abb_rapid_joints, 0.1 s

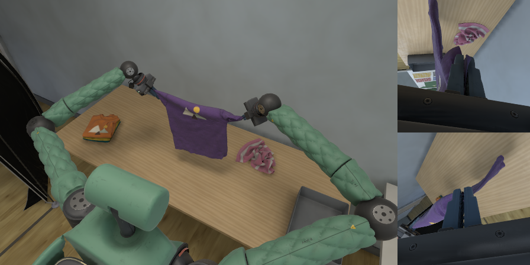R joints 119 47 -99 110 -73 57 93, 764 -78 531, 36 51 -78, -36 -70 -62, 4. L joints 89 73 -69 104 114 -74 -59, 759 416 461, 30 -57 -76, 94 8 32, 3. Torso joints 698. Base. Camera -149 -352 1332, 62 35 -70, 50 -86 1
T_ROB_R: MoveAbsJ [119.5,46.7,-98.8,109.8,-72.8,57.0,92.7], vmax, fine, tool0;
T_ROB_R: g_MoveTo 3.6;
T_ROB_L: MoveAbsJ [88.8,72.7,-68.9,103.7,114.2,-73.7,-59.0], vmax, fine, tool0;
T_ROB_L: g_MoveTo 3.1;
Set_torso [698.0];
Set_base [0.0,0.0,0.0];

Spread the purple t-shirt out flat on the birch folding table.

T_ROB_R: MoveAbsJ [119.4,47.3,-100.1,110.4,-73.4,56.7,95.9], vmax, fine, tool0;
T_ROB_R: g_MoveTo 5.1;
T_ROB_L: MoveAbsJ [91.4,71.9,-68.3,103.9,111.1,-75.9,-55.9], vmax, fine, tool0;
T_ROB_L: g_MoveTo 4.1;
Set_torso [699.2];
